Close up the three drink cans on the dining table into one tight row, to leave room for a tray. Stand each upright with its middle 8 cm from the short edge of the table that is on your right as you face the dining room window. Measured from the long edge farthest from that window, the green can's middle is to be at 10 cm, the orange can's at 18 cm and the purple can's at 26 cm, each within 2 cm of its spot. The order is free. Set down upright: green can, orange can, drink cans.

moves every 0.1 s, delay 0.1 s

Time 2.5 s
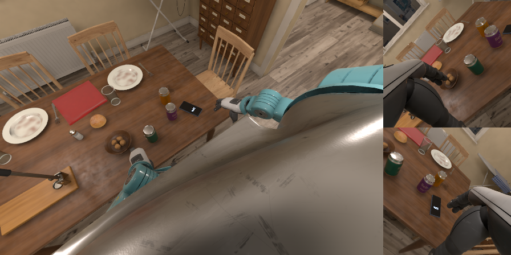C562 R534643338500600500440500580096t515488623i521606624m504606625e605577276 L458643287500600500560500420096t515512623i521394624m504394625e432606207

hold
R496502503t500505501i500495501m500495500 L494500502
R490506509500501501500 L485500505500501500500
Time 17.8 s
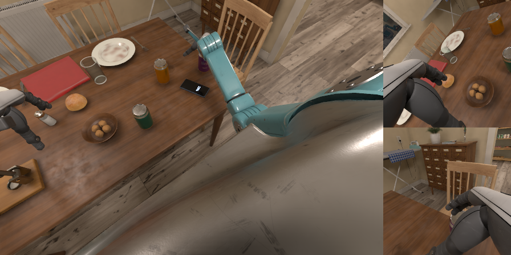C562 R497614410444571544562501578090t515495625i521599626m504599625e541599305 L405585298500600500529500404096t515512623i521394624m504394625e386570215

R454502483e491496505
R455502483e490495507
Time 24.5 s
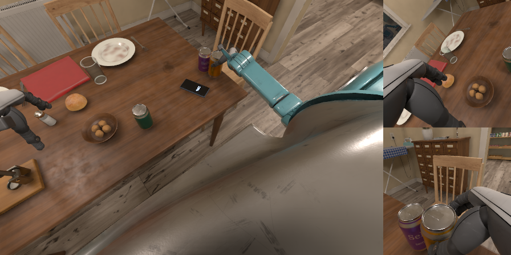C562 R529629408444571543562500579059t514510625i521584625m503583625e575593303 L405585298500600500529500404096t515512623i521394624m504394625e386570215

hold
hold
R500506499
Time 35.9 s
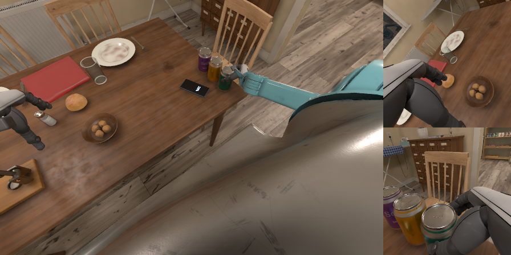C562 R541637392445571544562500578059t516510624i521584626m504583625e596581298 L405585298500600500529500404096t515512623i521394624m504394625e386570215

hold
R500501500t501528495i500481498m501491499
R500500500t501510500i500494500m500497500
Rt500499500i500501500m500501500
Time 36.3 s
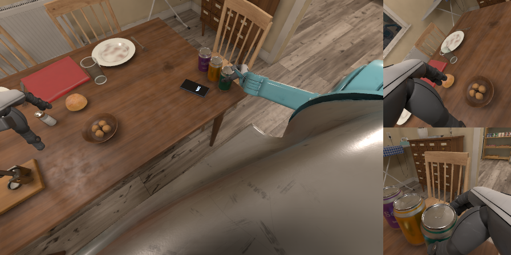C562 R541637392445571544562500578059t516510624i521584626m504583625e596581298 L405585298500600500529500404096t515512623i521394624m504394625e386570215

R500499501i500501500m500501500
Rt501499500i500502500m500502500
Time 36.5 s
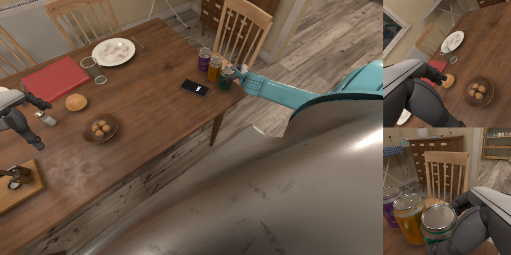C562 R541637392445571544562500578062t516508625i521585626m504584625e596581298 L405585298500600500529500404096t515512623i521394624m504394625e386570215

R500499500t501499500i500502500m500502500
R500499500t501495500i500506500m500506500
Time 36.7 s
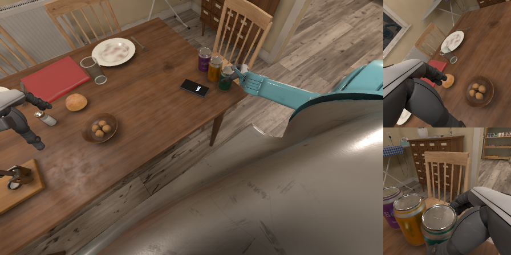C562 R541637392445571544562500578064t516507624i521586626m504585625e596581298 L405585298500600500529500404096t515512623i521394624m504394625e386570215

Rt500489499i500511500m500511500
Rt499486500i500514500m500514500
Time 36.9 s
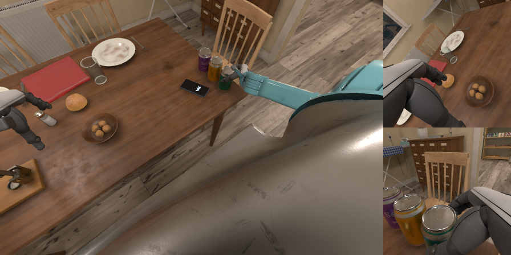C562 R541636392445571544562500578070t516504624i521590626m504589625e596580298 L405585298500600500529500404096t515512623i521394624m504394625e386570215

Rt499491500m500509500
R500499499t500497500i500503500m500503500
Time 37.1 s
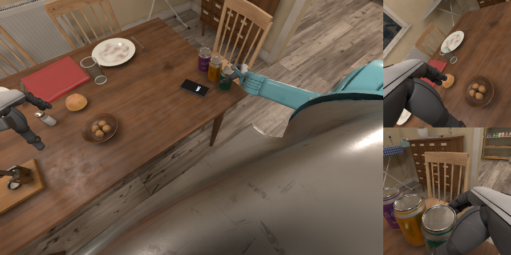C562 R541636392445571544562500578091t515494624i521600626m504598625e596580298 L405585298500600500529500404096t515512623i521394624m504394625e386570215

R502491498t500501500i500498500
R505480497t500501500i500497500
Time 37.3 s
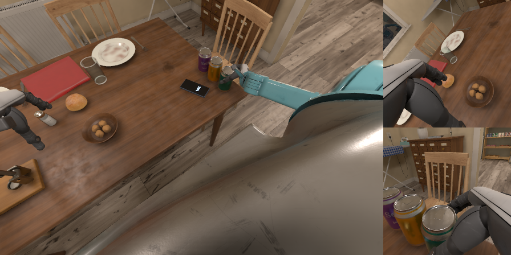C562 R541636392445571544562500578092t515493624i521602626m504600625e596580298 L405585298500600500529500404096t515512623i521394624m504394625e386570215

R509467494
R512457491e526464502
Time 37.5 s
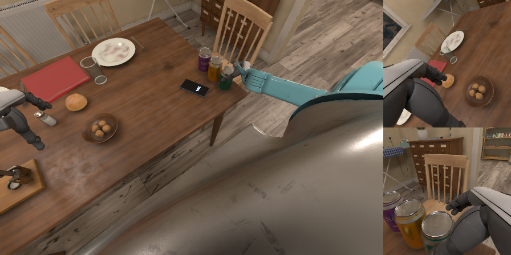C562 R543631391445571544562500578090t515494624i521599626m504599625e599578298 L405585298500600500529500404096t515512623i521394624m504394625e386570215

R514452488e528457499
R515451487
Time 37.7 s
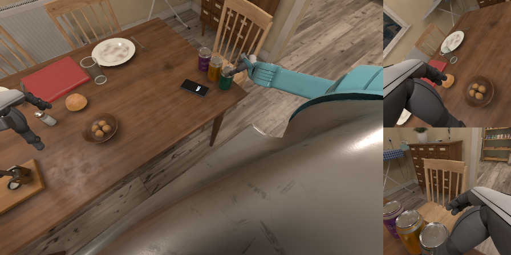C562 R546620389445571544562500578090t515494624i521599625m504599625e604570298 L405585298500600500529500404096t515512623i521394624m504394625e386569215

R516454487
R515461487
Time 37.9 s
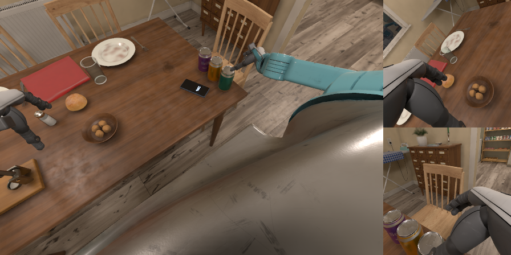C562 R549610386444571544562500578090t515494624i521599625m504599625e610562297 L405585298500600500529500404096t515512623i521394624m504394625e386570215

R513471490
R509480494e504502484
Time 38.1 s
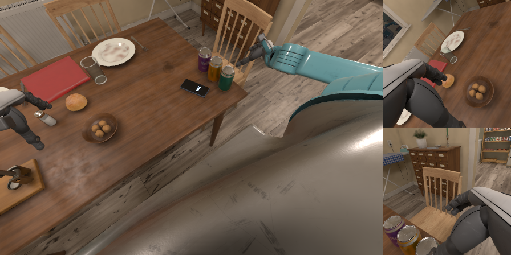C562 R552602383444571544562500578090t515494624i521599625m504599625e613558293 L405585298500600500529500404096t515512623i521394624m504394625e386570215

R505490497e501505490
Re499505496
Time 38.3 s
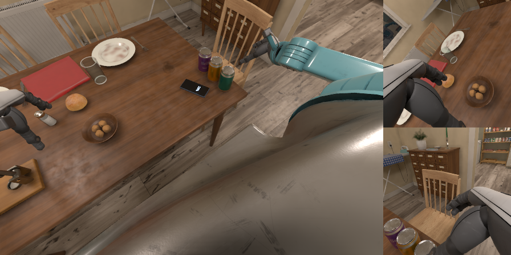C562 R553599382445571544562500578090t515494624i521599625m504599625e614558289 L405585298500600500529500404096t515512623i521394624m504394625e386570215

hold
R500500500
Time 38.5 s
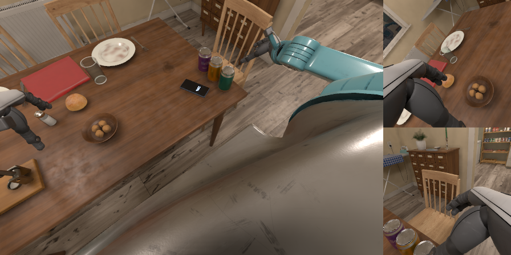C562 R554599382445571544562500578090t515494624i521599625m504599625e614558288 L405585298500600500529500404096t515512623i521394624m504394625e386570215

hold
hold
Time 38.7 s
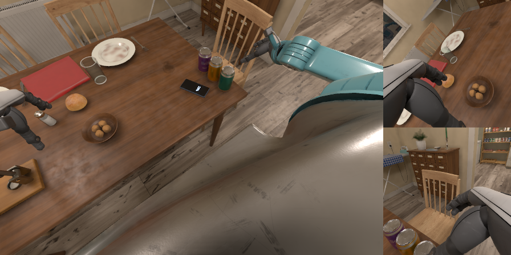C562 R554599382445571544562500578090t515494624i521599625m504599625e614559288 L405585298500600500529500404096t515512623i521394624m504394625e386570215

hold
hold
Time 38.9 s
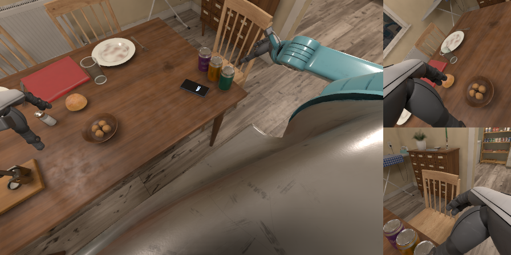C562 R554599382445571544562500578090t515494624i521599625m504599625e614559288 L405585298500600500529500404096t515512623i521394624m504394625e386570215

hold
hold
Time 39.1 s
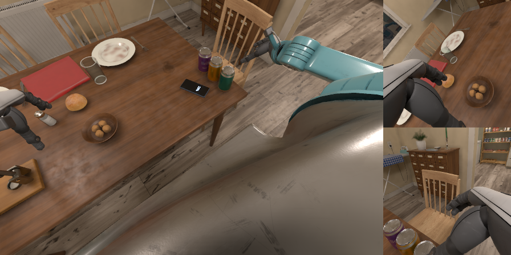C562 R554599382445571544562500578090t515494624i521599625m504599625e614559288 L405585298500600500529500404096t515512623i521394624m504394625e386570215

hold
hold
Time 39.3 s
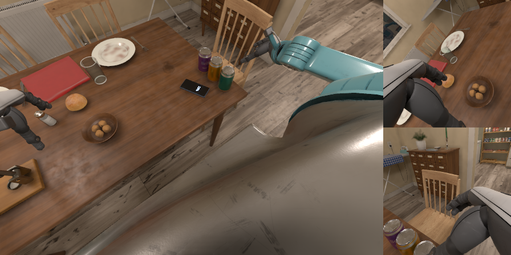C562 R554599382445571544562500578090t515494624i521599625m504599625e614559288 L405585298500600500529500404096t515512623i521394624m504394625e386570215

done
